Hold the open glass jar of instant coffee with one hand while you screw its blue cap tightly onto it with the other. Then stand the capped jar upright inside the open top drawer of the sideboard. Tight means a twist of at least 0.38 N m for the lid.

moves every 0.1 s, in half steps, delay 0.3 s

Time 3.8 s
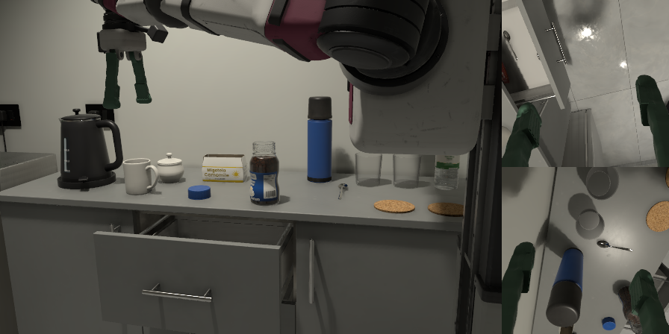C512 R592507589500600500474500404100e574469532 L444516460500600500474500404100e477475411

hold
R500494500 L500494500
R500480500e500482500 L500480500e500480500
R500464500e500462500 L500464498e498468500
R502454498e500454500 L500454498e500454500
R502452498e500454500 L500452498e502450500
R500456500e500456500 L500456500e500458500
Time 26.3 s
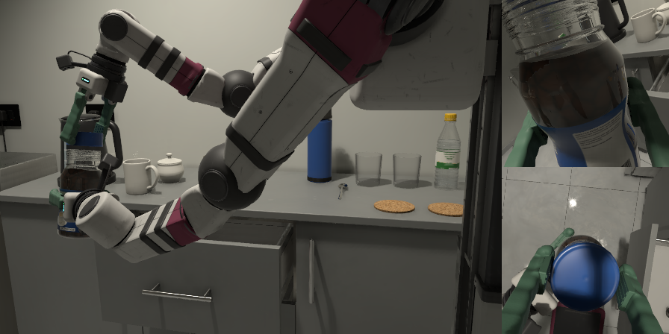C512 R420532462460591498536518591064e496511458 L417559462451509586586518548078e495533390

R500508498
R500510498
R500510498
R500510496
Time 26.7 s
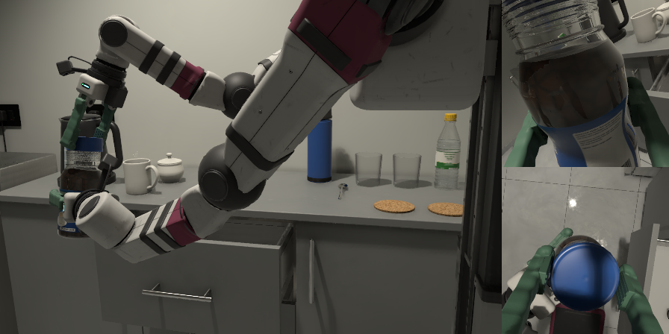C512 R420535462460591498536518591064e496512458 L417559462450509586586518548078e495533390

R502508496
R502508498
R500510498
R500510498
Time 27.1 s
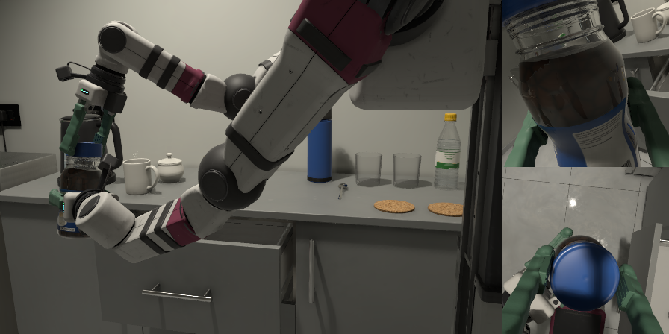C512 R420538462460592498536518591064e497513457 L417559462450509586586518548078e495533390

R502506498
hold
hold
R502500500500500500510
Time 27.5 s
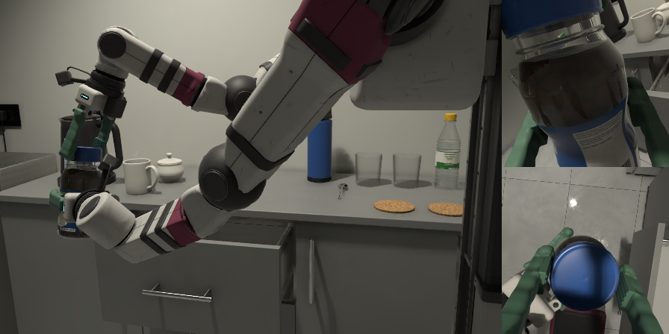C512 R419539461460591497536519591064e497514457 L417560462450509586586517548078e495533390

hold
hold
hold
hold
hold
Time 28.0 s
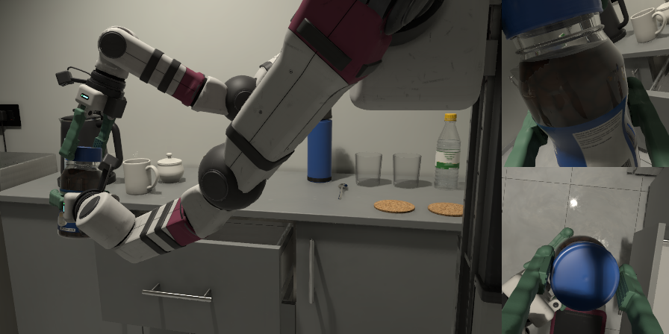C512 R419539461460591497536519591064e497514457 L417560462450509586586518548078e495533390

R502498498498496496500
R504500498495490487500
R504500498494486479500
R504498498493484473500
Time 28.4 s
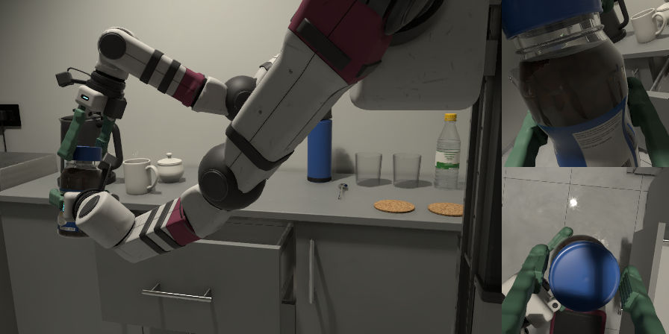C512 R420540461460592497536519591075e497514457 L417559462451508586586518548078e495533390

R504498498491484473500
R506498497490484475500
R506496499492486479500
R506494501495492487500
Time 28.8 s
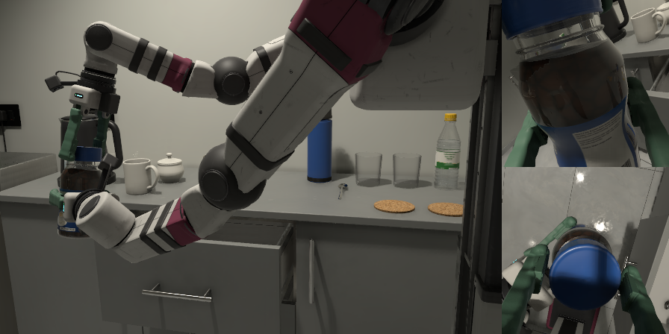C512 R420540461477597489529518594075e492505461 L417559462450509586586518548078e495533390

hold
hold
R502500500502500500460
R502500498502500500460
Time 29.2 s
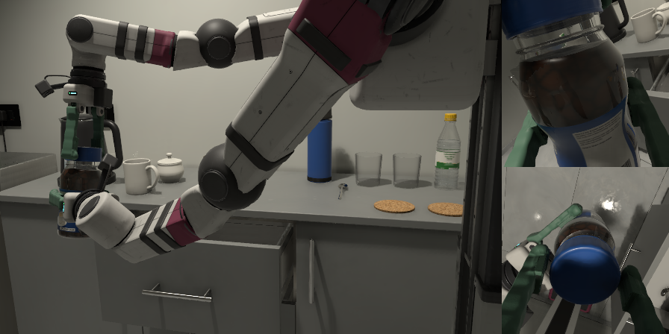C512 R421540461491598483523519595075e487488462 L417559462450509586586518548078e495533390

R502498498500500500460
R502498500500500500460
R502498500500500500460
R502498500500500500490
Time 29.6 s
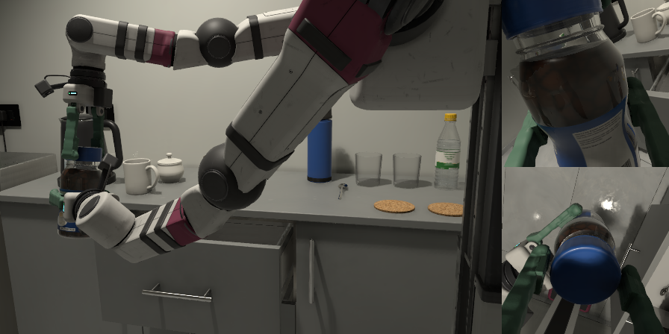C512 R421540461491598483523518596069e487488462 L417559462450509586586518548078e495533390

R502498500500504500490
R502500500498524496490
R500500498495550491500
R500498498493578487500
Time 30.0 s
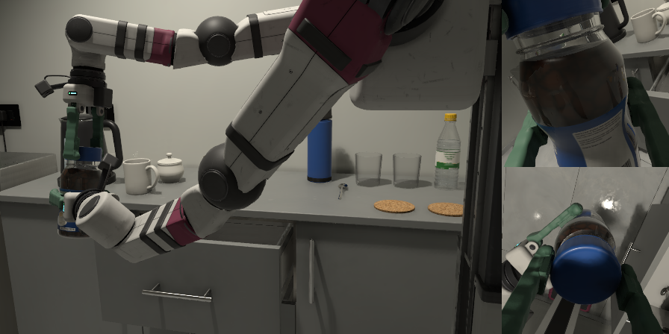C512 R421540461491598483524518595064e487488462 L417559462451509586586518548078e495533390

R502498500491596485500 L502496500502500500500
R502498500491604485500
R500500500492606483500
R500500500492606483500
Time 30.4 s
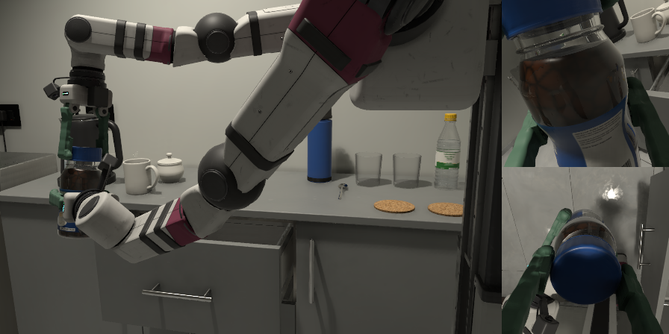C512 R421540461492598483564518574064e487486462 L417559462451508587586518547078e494533390

R500500500492606483500
R500500500492606483500
R500500502492606483500
R502500502492606483500
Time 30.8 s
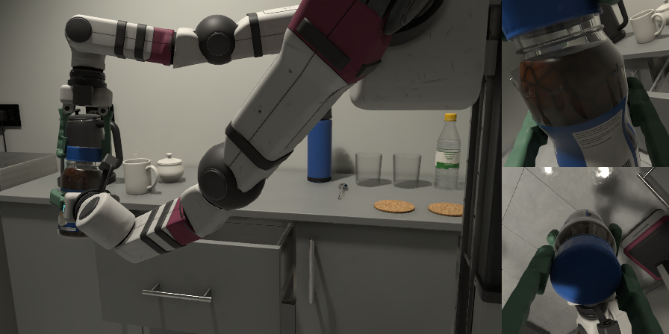C512 R421540461492598483599509504064e487487462 L417559462451508587586518547078e494533390

R502500502492606483500
R502500500492608483500
R502500500492606483500
R502500500492606483500
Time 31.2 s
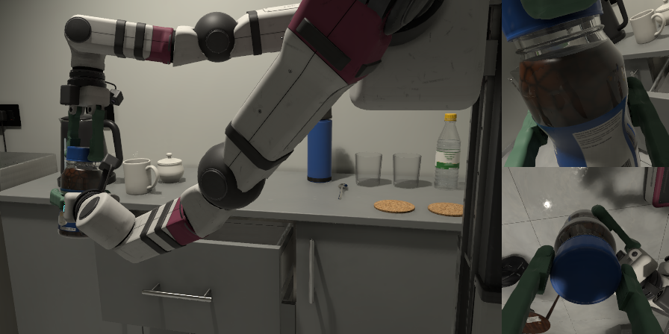C512 R421540461492598483572494431064e487486462 L417559462451508587586518547078e494533390

R502500500492606483500
R502500500492606481500
R502500500492606481500 L500498498
R504500500492606481500
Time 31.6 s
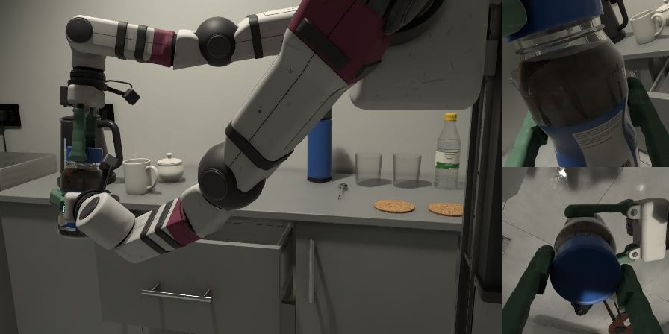C512 R421540461491598483498482402064e487488462 L417559462451508587586518547078e494533390

R504500500492606481500
R504500500492606481500
R504498500492604481500
R504498498492594483500
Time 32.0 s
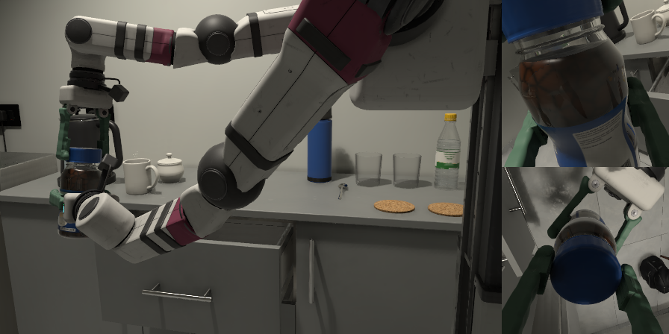C512 R420540461491598483426482435064e487487462 L417560462451508587586517548078e494533390

R504498498493580485500
R504500498495566487500
R504498498495556489500
R504498498497548492500
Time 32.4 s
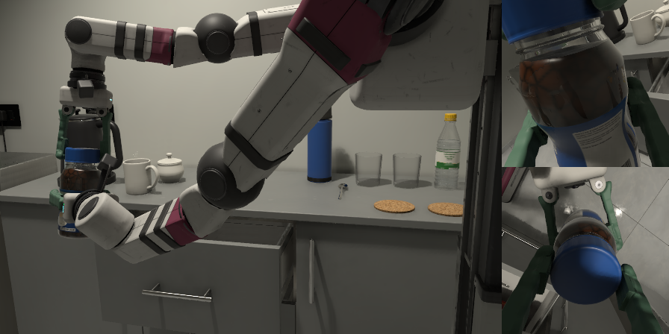C512 R420541461491598483400491503064e487486462 L417559462451508587587516547078e494533390

R504498498497540494500
R502498498496528496500
R504500496496516496500
R504498496496512498500
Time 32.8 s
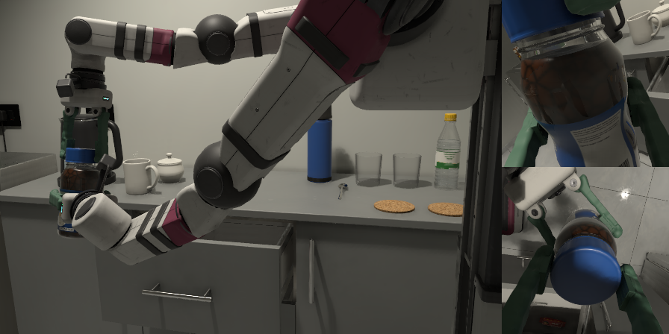C512 R421541461491598484408498539065e487487462 L417560461453508588588517545077e493533390

R505498494496510498500
R507500495496508496500 L500496502500496500490
R507498495496508496500
L500496502500496502500
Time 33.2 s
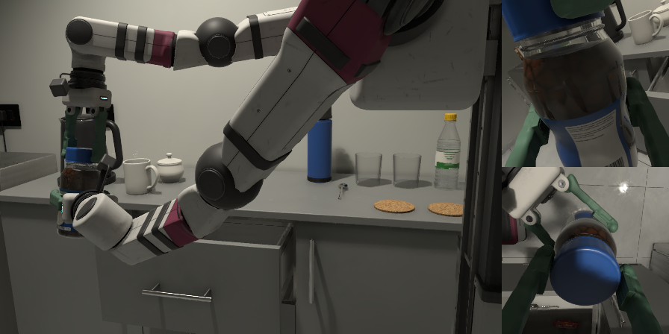C512 R420541461490598484413499549065e487488462 L417560461452508587587517546076e494533390

R507500495
R506500497496504498500
hold
hold
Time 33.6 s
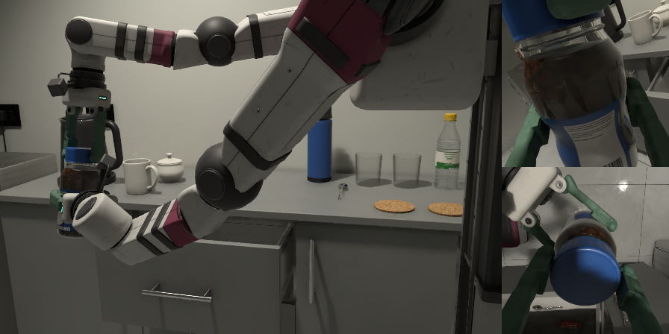C512 R420540461490598484414499551065e487488462 L417560461452508588587517546075e494533390

hold
L502498498500500500500
hold
hold
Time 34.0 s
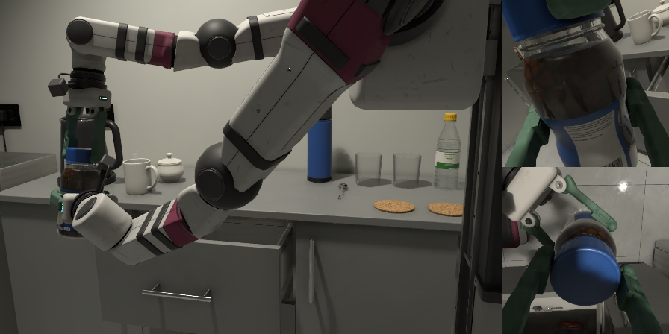C512 R420541461490598484414500552065e487489462 L417560461453508588587517546075e494533390

hold
L502498500500500500500
hold
hold
hold
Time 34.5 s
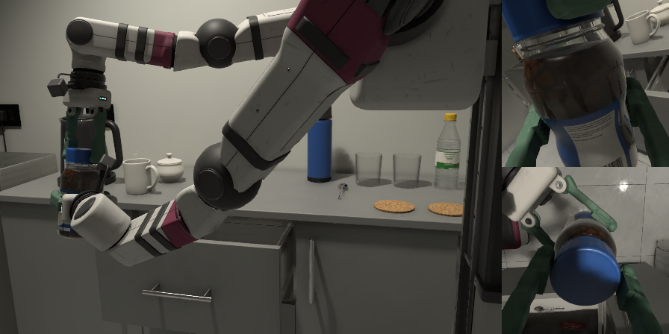C512 R420541461490598484415500553065e487489462 L417560461454509588588516545075e493533389

hold
L500498500500498500525
hold
hold
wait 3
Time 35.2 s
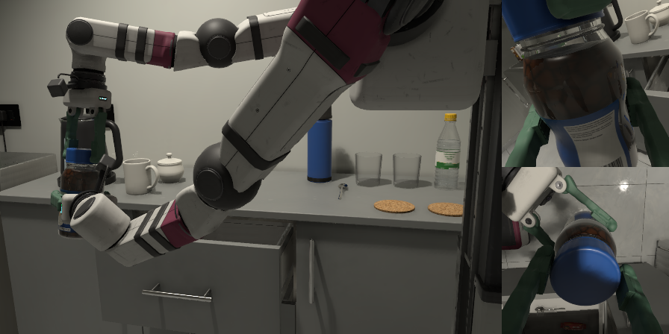C512 R420541461490598483415500553065e487489462 L417560461454509588588516544075e493533389

L502500498500500500500
hold
L509498485500494502500
L522494462500492502500
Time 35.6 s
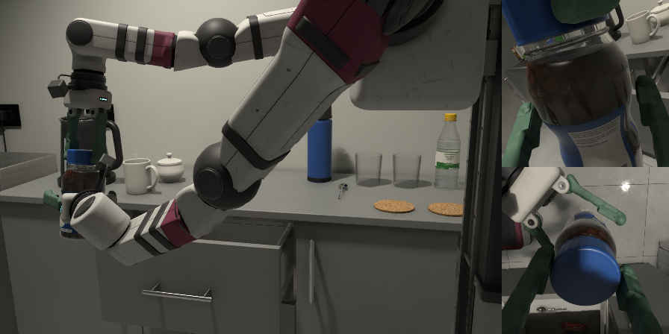C512 R421541461491598483415502553065e487488462 L417560461454509588588516545100e493533389

R507496509502500500500 L536490437
R516500526 L546488418
R525506549504502498500 L550490414
R536512570506502497500 L548490420
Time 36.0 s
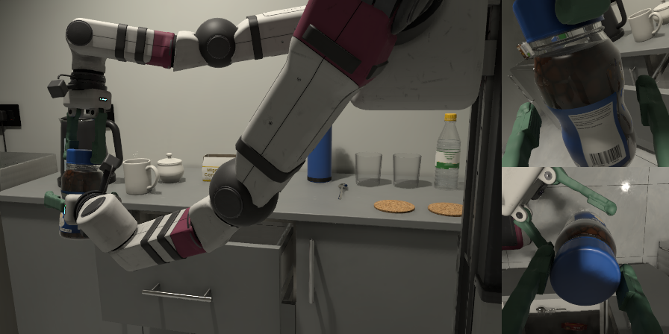C512 R421541461491598483415501553065e487488462 L420559456451509586586517547100e498538386

R542516584507502495500 L535492445
R546518591507504495500 L518496476
R545516593506504497500
R545516593507502495500
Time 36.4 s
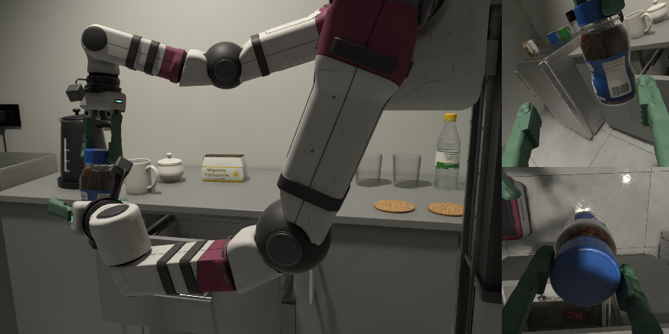C512 R427544473493599487416501554065e490499468 L430557438450509586586517548100e512547373

R546516591507502495500
R548516591509504495500
R548516591509504495500
R548514591509502495500
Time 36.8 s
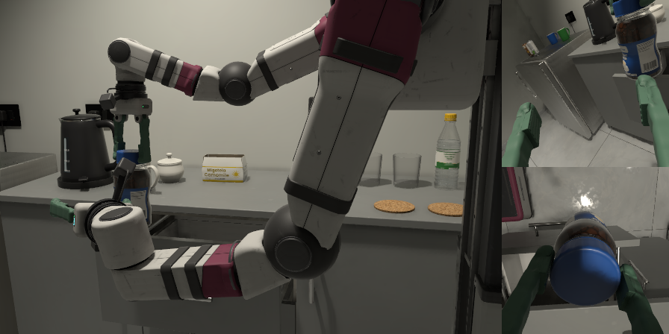C512 R437549496496600493417501556065e496509482 L431557437451509587586517547100e515548370

R551524577508502497500
R559542552506504501500
R568556523504504502500
R573564497502502502500
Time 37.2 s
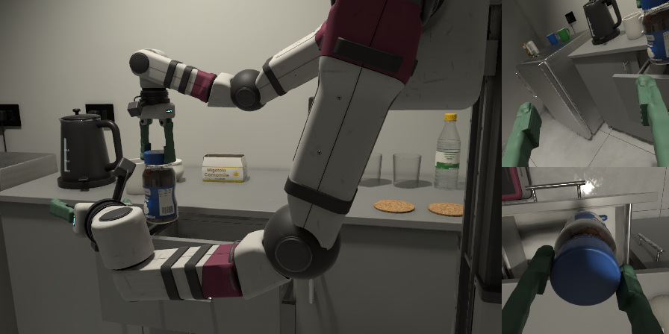C512 R446553514499600498418500558065e500511490 L431557437451509587586517547100e515548370

R576564481502502502500 L502498498
R579562477502504504500
R577562477
R575564477500502502500
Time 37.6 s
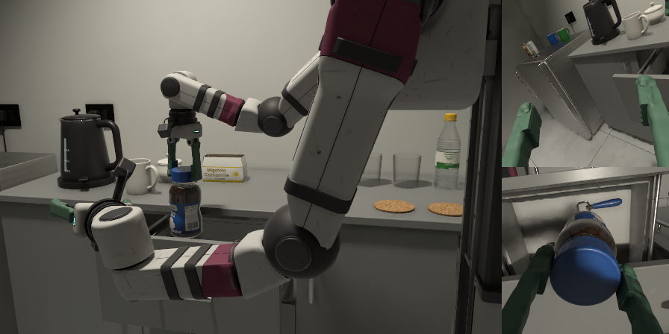C512 R461566518497600501420497559065e514526494 L431557437451509587586517547100e514548370

R560572482498502500500
R537584489499502494500
R517590494499500490500
R506584497499500494500
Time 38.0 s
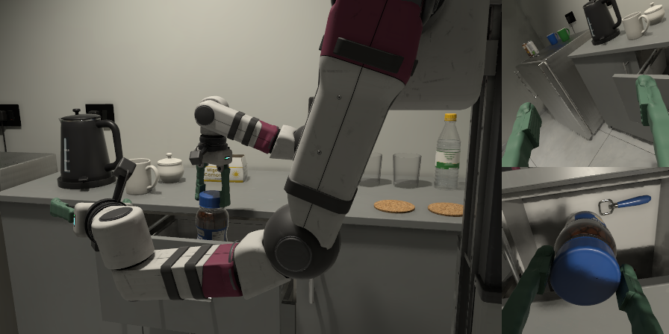C512 R477581514494600502421495561065e533540489 L431557437451509587586517547100e514548370

R500568498498500498500
R500550500
R500528500
hold
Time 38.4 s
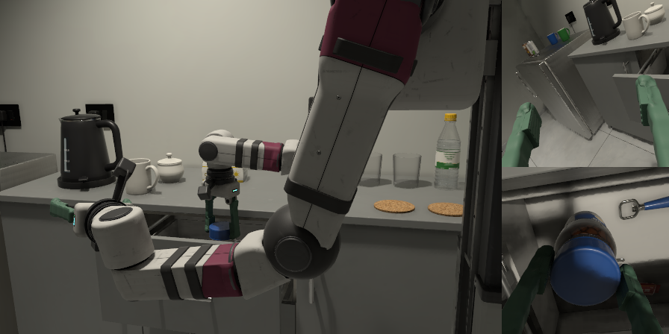C512 R481601513500600500421500562065e536543485 L431557437451509587586517547100e515548370

hold
R500496498
hold
hold
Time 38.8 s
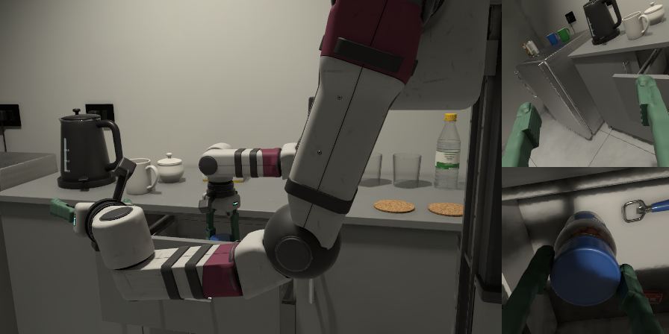C512 R481607513500600500421500562065e535543484 L431557437451509587586517547100e515548370

hold
R498492500
hold
hold
hold
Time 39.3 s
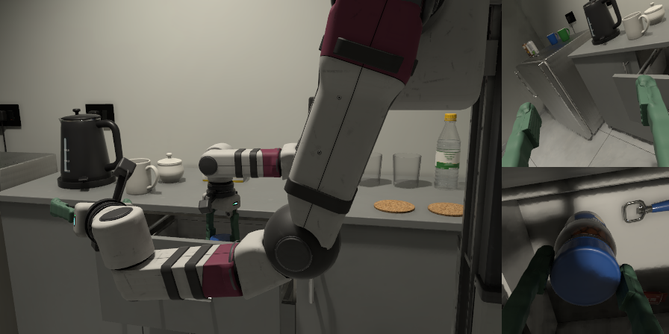C512 R481607513500600500421500562065e535543484 L431557437451509587586517547100e515548370

R502498500
R502502500
R500504500
R500504498
R500506498
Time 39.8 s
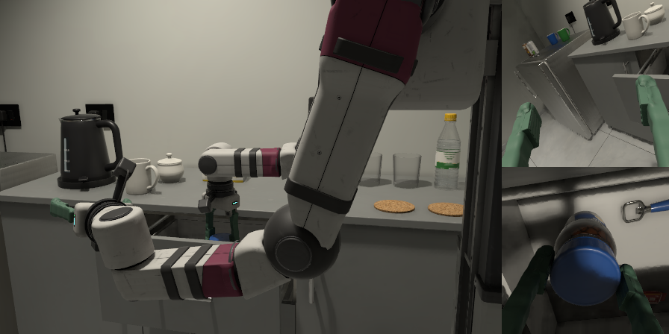C512 R481607513500600500421500562065e535543484 L431557437451509587586517547100e515548370

R500506498
R500508498
R500510500
R500500500
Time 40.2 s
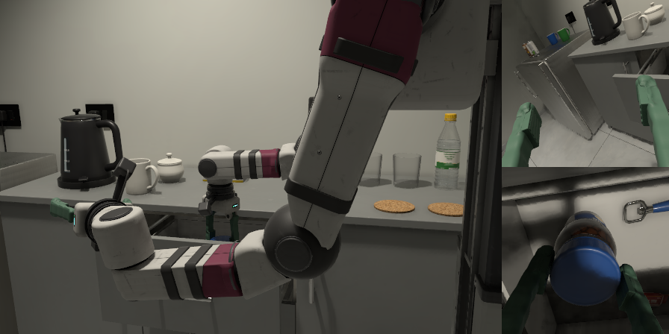C512 R481608513500600500421500562065e534543484 L431557437451509587586517547100e514548370

hold
hold
hold
hold
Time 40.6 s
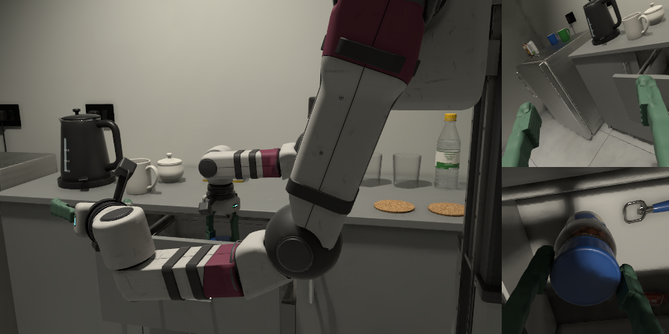C512 R481608513500600500421500562065e534543484 L431557437451509587586517547100e515548370

hold
R500500500500500500519
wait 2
R500500498
hold
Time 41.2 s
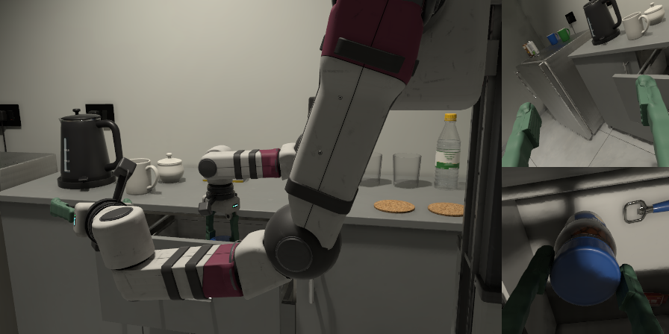C512 R481608513500600500421500562065e534543484 L431557437451509587586517547100e514548370

hold
hold
hold
R500494500
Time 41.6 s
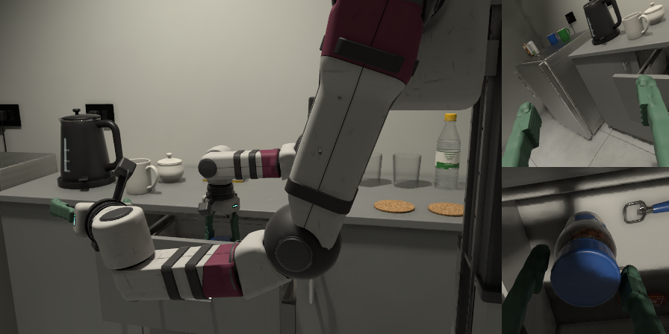C512 R481609513500600500421500561077e534543484 L431557437451509587586517547100e514548370

R500478500
R500458500
R502440500
R502426500
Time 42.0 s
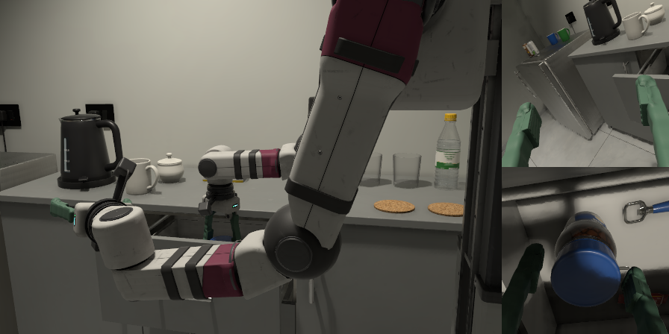C512 R481608513500600500421500561084e534543484 L431557437451509587586517547100e515548370

R500418502500500498500
R500420502
R498432500
R498448500
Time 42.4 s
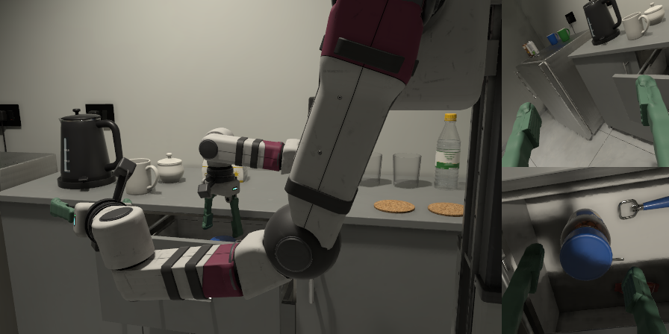C512 R481593513499600500421499561084e536543486 L431557437451508587586517547100e514548370

R500474500
hold
R500500500
hold
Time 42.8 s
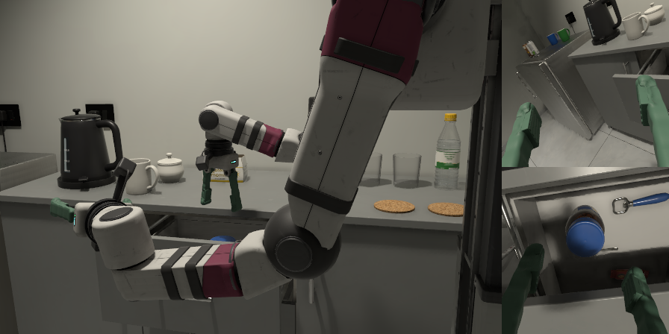C512 R481581513500600500421500561084e535542489 L431557437451508587586517547100e514548370

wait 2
R500502500
hold
R500502500
hold
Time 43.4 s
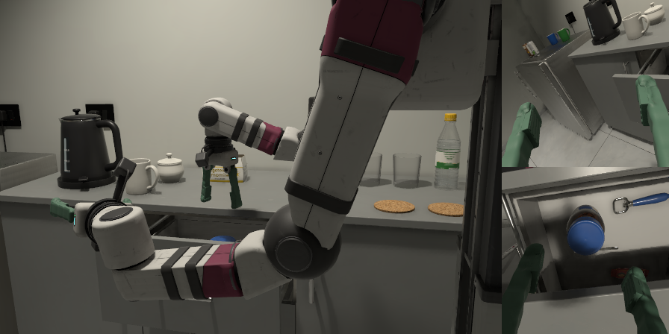C512 R481580513500600500421500561084e535541489 L431557437451509587586517547100e515548370

hold
hold
hold
hold
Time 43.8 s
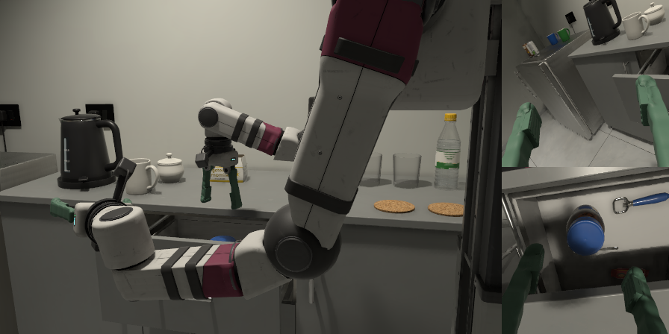C512 R481580513500600500421500561084e535541489 L431557437451509587586517547100e515548370

hold
hold
hold
hold
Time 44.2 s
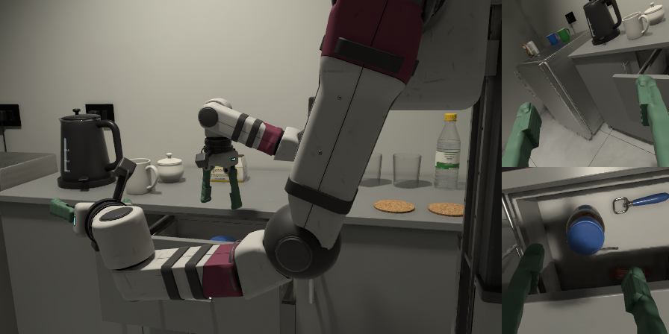C512 R481580513500600500421500561084e535541489 L431557437451509587586517547100e515548370

done
